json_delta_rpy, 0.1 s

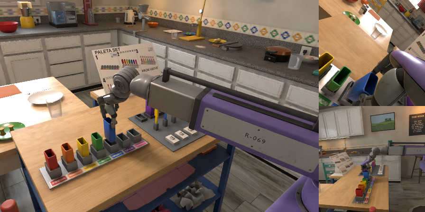R 716 237 134, 1 -1 -100, 100 4 1, 22, tips 15 15 122, 15 73 123, 7 32 70, -8 29 65, -17 31 57. Base. Camera 25 564 589, 69 -57 -46, -62 -78 4

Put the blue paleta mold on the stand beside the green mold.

{"arm": {"position": {"x": -0.5, "y": -0.4, "z": -1.6}, "rotation": {"roll": -0.1, "pitch": 0.3, "yaw": -0.3}, "grip": 0.08}}
